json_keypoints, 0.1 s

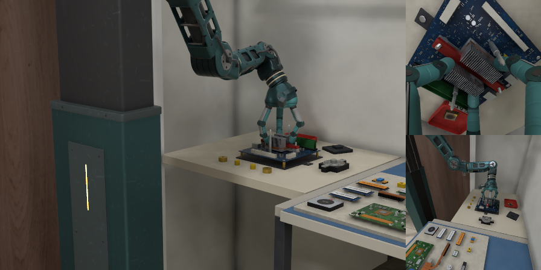R 530 -3 62, 0 1 -100, -11 99 1, 62, tips 0 -38 152, 34 20 152, -34 20 152. Base. Camera -990 -1037 496, 73 64 -23, 66 -75 -1
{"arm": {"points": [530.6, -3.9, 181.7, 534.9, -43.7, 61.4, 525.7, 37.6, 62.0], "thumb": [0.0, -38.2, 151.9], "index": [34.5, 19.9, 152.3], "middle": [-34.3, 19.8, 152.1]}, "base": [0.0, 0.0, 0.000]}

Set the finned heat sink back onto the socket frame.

{"arm": {"points": [530.5, -3.8, 181.7, 535.0, -44.6, 61.4, 525.6, 38.6, 62.0], "thumb": [0.0, -39.1, 152.0], "index": [35.7, 21.1, 152.3], "middle": [-35.2, 19.7, 152.1]}}
